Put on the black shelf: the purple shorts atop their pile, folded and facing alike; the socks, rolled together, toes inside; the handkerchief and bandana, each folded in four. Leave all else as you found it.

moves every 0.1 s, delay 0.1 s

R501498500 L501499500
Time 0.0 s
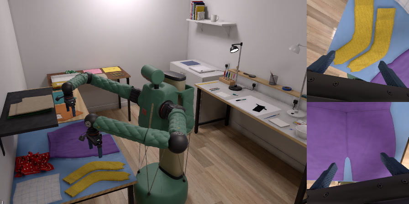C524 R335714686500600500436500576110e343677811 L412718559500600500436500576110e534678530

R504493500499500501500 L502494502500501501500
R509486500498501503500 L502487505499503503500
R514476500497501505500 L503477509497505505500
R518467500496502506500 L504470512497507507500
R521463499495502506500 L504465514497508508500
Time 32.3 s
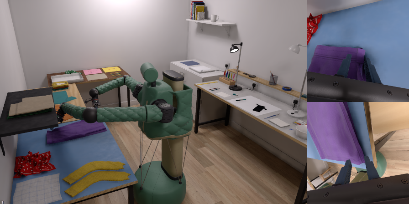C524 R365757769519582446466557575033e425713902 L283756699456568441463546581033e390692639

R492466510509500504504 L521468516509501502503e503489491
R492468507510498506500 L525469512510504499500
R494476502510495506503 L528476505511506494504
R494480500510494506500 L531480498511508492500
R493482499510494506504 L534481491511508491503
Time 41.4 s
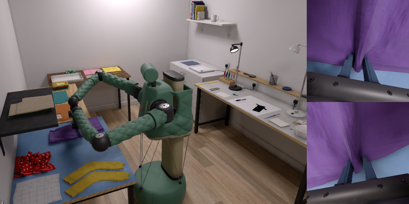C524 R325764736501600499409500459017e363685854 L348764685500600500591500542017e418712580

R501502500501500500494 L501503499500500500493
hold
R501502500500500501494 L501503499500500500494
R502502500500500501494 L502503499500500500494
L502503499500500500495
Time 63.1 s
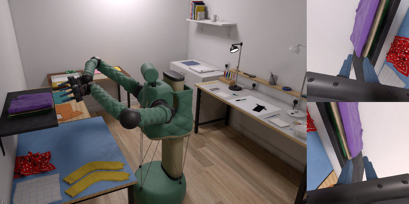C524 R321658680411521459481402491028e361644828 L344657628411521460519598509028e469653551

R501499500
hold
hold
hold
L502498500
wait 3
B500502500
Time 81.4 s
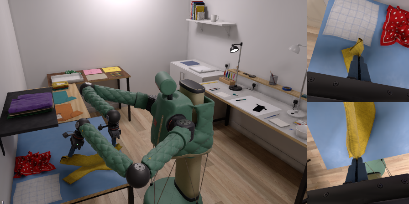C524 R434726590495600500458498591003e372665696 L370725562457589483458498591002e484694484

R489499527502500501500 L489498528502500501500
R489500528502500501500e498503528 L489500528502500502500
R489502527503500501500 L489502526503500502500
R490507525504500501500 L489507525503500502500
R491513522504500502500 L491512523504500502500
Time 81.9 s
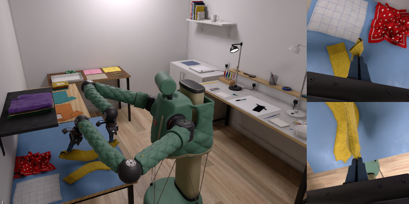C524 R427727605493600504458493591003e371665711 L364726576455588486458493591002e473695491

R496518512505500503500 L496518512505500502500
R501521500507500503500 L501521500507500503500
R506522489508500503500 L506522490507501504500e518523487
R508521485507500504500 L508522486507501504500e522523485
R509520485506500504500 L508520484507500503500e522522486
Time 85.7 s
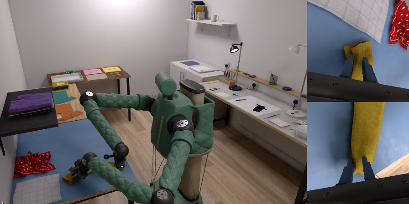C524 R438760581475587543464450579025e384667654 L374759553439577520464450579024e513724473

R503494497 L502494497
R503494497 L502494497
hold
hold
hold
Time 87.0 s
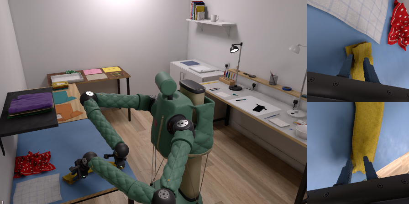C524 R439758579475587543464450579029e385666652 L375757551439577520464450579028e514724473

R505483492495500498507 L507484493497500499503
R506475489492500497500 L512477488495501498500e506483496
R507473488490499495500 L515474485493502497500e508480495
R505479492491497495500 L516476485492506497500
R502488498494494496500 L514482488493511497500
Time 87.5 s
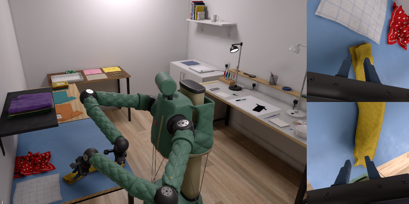C524 R441750574479592533461461583036e384664656 L380749546441579516464457583031e518717471

R501493500496493496500 L513486489494513498500
R500493502496493496503 L513486489494514498500
R501493503496493496500 L513487491493514498500
R502494504496493496500 L513487491493513499500
R501495504496493496500 L513488491494513499500
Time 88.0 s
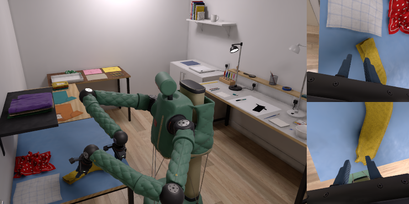C524 R441745574483596523448472581039e381665663 L387742539449584518483469594031e524711469

R502495504496493496500 L512488492494514498500
R502496505497493496500 L512490492493514498500
R501496505497493496503 L512491492493514498500
R502496505496493496500 L512491493494513498500
R502496506496493496503 L511491494494513498500
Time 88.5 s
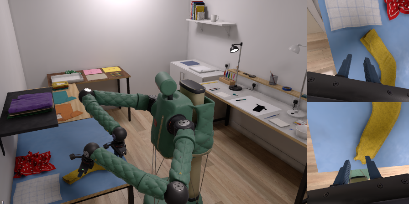C524 R442744576488598515436481575040e377668669 L393737534456588520507481598031e529708468

R502497506496493496500e494508512 L511493495493513498500e501494500
R502497506496493496500 L512494496493514498500
R502497506496493496500 L512495496494513498500
R502498505496493496500 L512495496494513498500
R502498505496493496500 L512496496493513498500
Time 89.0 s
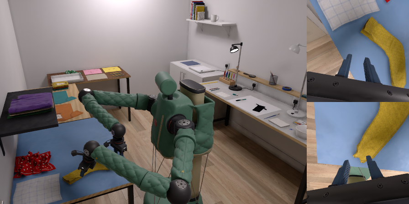C524 R443742578494600506426492566043e374671677 L399734531464591520531492595031e531705467

R502499506497493496503 L512497497493514499500
R502499506497492497500 L513498498494514499500
R502498505498491498500 L514498499496514498500
R502498506499490499500 L515499500496514497500
R502499507500489500500 L515499501497515498500
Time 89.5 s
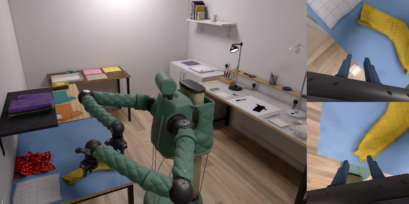C524 R444742581500600500416500555046e372676683 L406733529472594518554500584031e534704467

R502499507500489500500 L516498501497515498500
R502499506500490500503 L517498501497514498500e505498499
R501499507500489500500 L518498502497514498500
R501499507500489500500 L518499503498514498500
R501498507500489500500 L518498504498515498500
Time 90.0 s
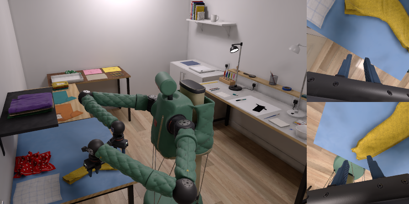C524 R444742584500600500407500537046e371677685 L415733529481596519575502566031e538703466

R501499507500489500500e499503503 L520499504497515497500
R502499507500489500500 L520499504497514497500
R502498507500489500500 L521498505497515498500
R502498507500489500500 L521498506497515498500
R502499507500489500500 L520498506497514498500
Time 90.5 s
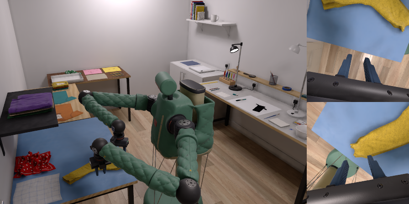C524 R445742587500600500401500517049e370678688 L425733531490598519590501543031e542702466

R501499506500491500500 L516499506498511498500
R501499505500494500500 L511499504499508499500
L506498502499505499500
L503498502
R500498501
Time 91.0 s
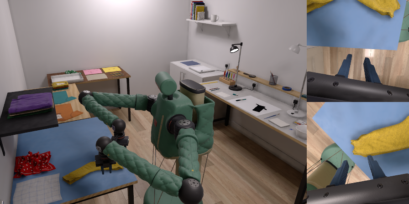C524 R445742589501600500400501503049e370679689 L433733532496598517597500525031e544702466

hold
hold
hold
R500504500500500501500
R499510498
R499516497500500502500
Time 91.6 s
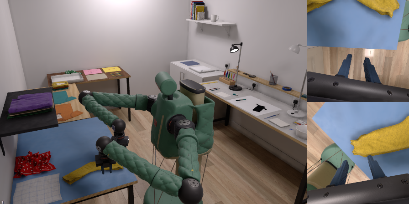C524 R445743589500600500400500503049e370679689 L433733533496599517597500525031e544702466

R498521496499500503500
R499524497500500503500
R499523498500500503500e500511491
R498523499e499511495
R498523500499500502500
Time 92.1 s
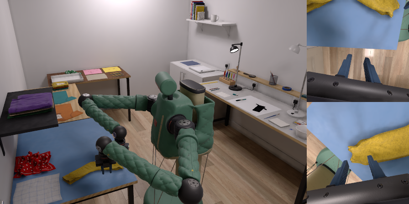C524 R444755587496600500400496503049e370684685 L433733533496599517597499525031e544702466

R499519502
R500512502500500501500
R500506501
hold
hold
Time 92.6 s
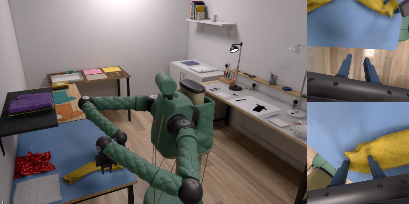C524 R443764587493600500400493503049e370689684 L433733533496599517597499525031e544702466

hold
R501499501
R501500501
R500501501
R500502501
R500502501
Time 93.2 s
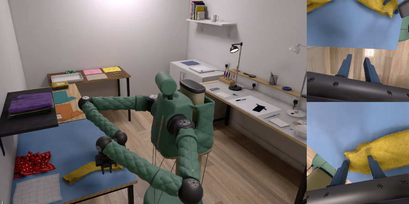C524 R443764587493600500400493503049e370689684 L433733533496599517597500525031e544702466

R501502501
R501502501500500500490
hold
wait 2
R500501502500500500497
hold
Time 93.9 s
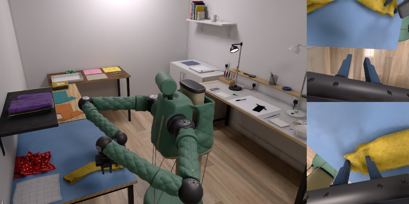C524 R443765587494600500400494503039e370689683 L433733533496599517597499525031e544702466

R500501501500500500490 L500498501
hold
R501502501499500500497
hold
R501501501500500500490
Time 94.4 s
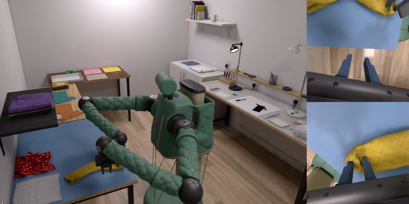C524 R443765587494600500400494503023e369689684 L433733533496599517597499525031e544702466

hold
R501502501500499500497
hold
R501502502500500500494
R501502501500500499494
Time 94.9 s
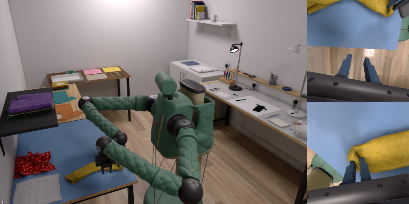C524 R443765587493600500400493502012e370689683 L433733533496599517597500525031e544702466

R501502501500500499500
hold
hold
R501502501500500500490
hold
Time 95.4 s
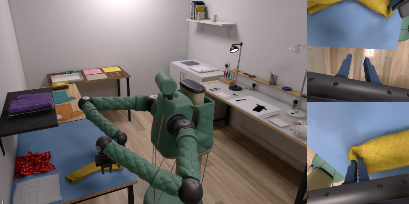C524 R443765587493600500400493503005e370689684 L433733533496599517597500525031e544702466

R501501502
hold
R501502501
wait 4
R501498501500500497500
R500495501500500495500
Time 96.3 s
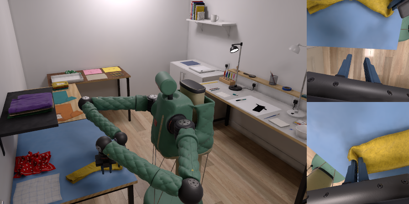C524 R443764587493600500400493503005e370689683 L433733533496599517597500525031e544702466

R499491502500500492500
R499488502499499490500
R499488501499499490500
R498489501500500490500
R497491501500500489500
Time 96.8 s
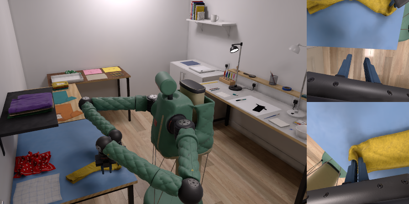C524 R442760587509600500400509502005e368693690 L433733533496599517597500525031e544702466

R496491501500500489500
R495492501499500489500
R496492501499500489500
R495494502500500489500
R495495502500500490500
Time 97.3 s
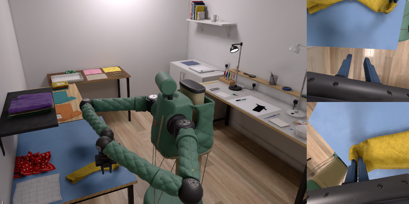C524 R440756587529596499404529502004e367700698 L433733533496599517597500525031e544702466

R495497501499500490500
R495497501499500489500
R495498502500500489500
R495499501500500490500
R495499501499500490500e501518507
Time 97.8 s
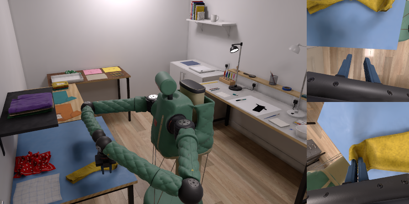C524 R437755587547588499412547502004e366709705 L433733533496599517597500525031e544702466

R494499501499500489500e501517508
R493499501500500489500
R494499501500500489500
R494499501499500490500
R494499502499500490500
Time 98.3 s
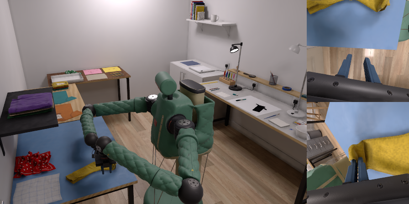C524 R433755587565576499424565502004e367719710 L433733533496599517597500525031e544702466

R493500502500500489500
R493502501500500489500
R493503501499500489500
R493504501499500490500
R494503501500500492500
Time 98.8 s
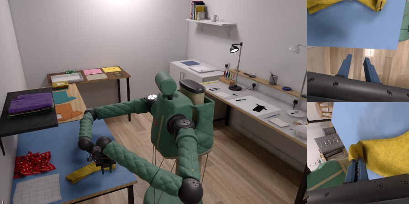C524 R429756587578563498437578501004e368727713 L433733532496599517597500525031e544702466

R496501501500500494500
hold
hold
R501499501
hold
R500499501
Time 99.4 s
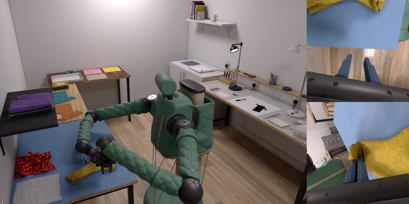C524 R427758587582557498443582502004e369732714 L433733533496599517597500525031e544702466

R496500501500500499500
R492501502500500498500
R491502502
R492502501500500499510
R496500501500500500506
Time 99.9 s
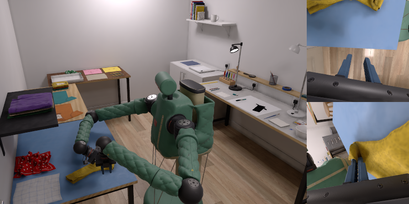C524 R424759587583556498444583502004e370733714 L433733533496599517597499525031e544702466

R499498501500500500514
R500497501e499497497
R500497501499500500510e499497497
Re500500497
R499497501
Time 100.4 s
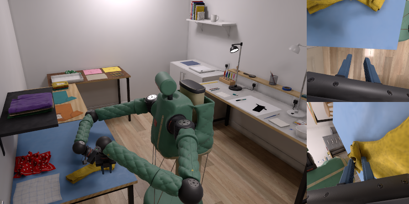C524 R423758587583556498444583501020e369732714 L433733532496599517597500525031e544702466

R495495502
R491494502500500501500
R486491501500500502500
R484488501500500503503
R489488502500500505500
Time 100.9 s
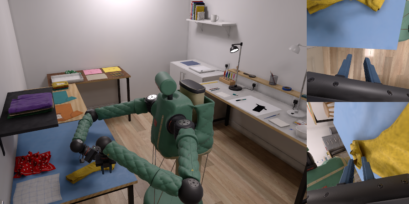C524 R418755587582557498443582501020e369730715 L433733533496599517597499525031e544702466

R494488502500500507505
R496489501500500508500
R497489501501500509503
R497489501501500509500
R498490501500500508500
